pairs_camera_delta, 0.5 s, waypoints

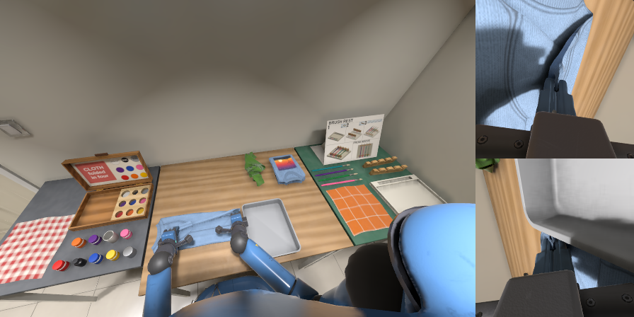R -5 289 834, -6 -16 98, 23 96 17, 5. L -302 350 775, -14 -8 99, -13 -99 -10, 4. Base. Camera 845, 0 -68 -74

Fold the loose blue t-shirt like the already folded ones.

R: position x=-1 y=-2 z=-1 grip=+21 | L: position x=+0 y=-2 z=+0 rotation rx=+0.5 ry=+0.0 rz=+0.0 grip=+18
